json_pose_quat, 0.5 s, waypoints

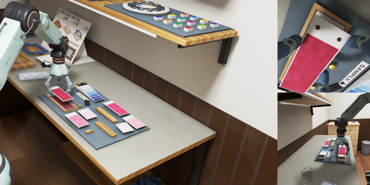R 407 342 56, -1 0 -100, 99 12 -1, 73, tips 0 -44 147, 38 23 147, -38 23 146. Base. Camera -144 -1111 833, 53 72 -44, 83 -54 10
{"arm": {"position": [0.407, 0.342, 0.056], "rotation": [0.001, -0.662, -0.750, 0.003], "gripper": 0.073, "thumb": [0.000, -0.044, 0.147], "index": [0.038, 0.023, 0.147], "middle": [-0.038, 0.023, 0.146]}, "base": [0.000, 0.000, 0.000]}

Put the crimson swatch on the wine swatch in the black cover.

{"arm": {"position": [0.406, 0.341, 0.050], "rotation": [0.008, -0.662, -0.750, 0.008], "gripper": 0.058, "thumb": [0.000, -0.032, 0.145], "index": [0.035, 0.015, 0.145], "middle": [-0.035, 0.015, 0.146]}}
